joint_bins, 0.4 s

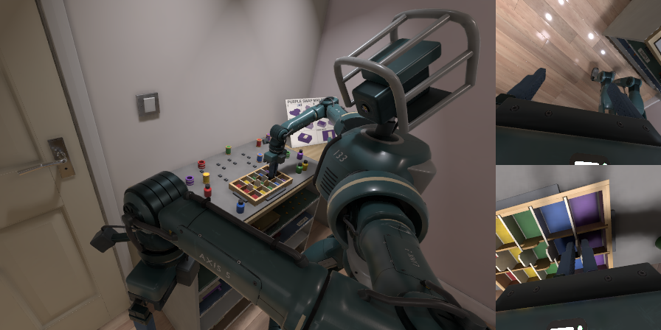R joints 102 78 -119 129 -99 75 -99, 326 -312 50, 0 0 -100, -48 -88 0, 13. L joints -8 108 17 103 109 -93 17, 375 450 246, 0 0 -100, 0 -100 0, 110. Torso joints 357. Base. Camera 221 643 650, 20 -84 -51, -96 -28 8

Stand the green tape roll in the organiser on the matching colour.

136 132 137 132 139 141 126 30 128 128 128 128 128 128 128 255 128 128 128 128
